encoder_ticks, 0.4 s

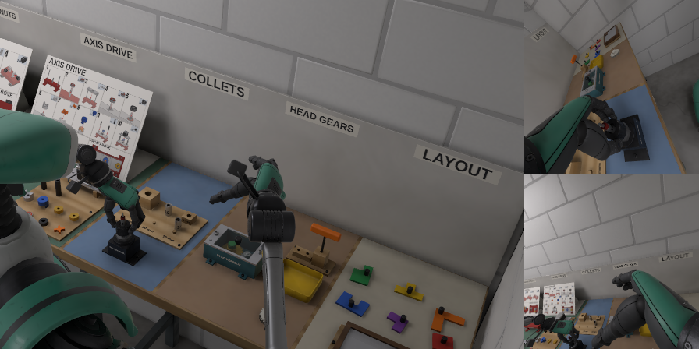R joints 54 57 -33 124 -93 46 -123, 432 -43 483, -4 85 -52, 94 21 27, 96, tips 15 -12 123, 21 106 124, 4 106 125, -13 107 122, -28 104 102. L joints 46 86 -72 102 111 -37 -52, 406 363 95, 1 2 -100, -66 76 1, 32, tips 15 -24 124, 24 -71 125, 5 -69 126, -10 -42 56, -22 -42 51. Torso joints 394. Base. Camera -178 -760 1148, 57 60 -57, 77 -63 10
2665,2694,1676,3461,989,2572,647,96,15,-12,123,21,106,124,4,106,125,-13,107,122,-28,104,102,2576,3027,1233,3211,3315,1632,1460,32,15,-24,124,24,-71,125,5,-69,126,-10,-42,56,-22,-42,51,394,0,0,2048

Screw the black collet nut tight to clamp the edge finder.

2665,2696,1677,3463,990,2572,649,96,15,-12,123,21,106,124,4,106,125,-13,107,122,-28,104,102,2683,2843,1223,2963,3397,1181,905,17,15,-34,121,23,-65,124,6,-62,123,-10,-43,56,-21,-42,50,393,0,0,2048
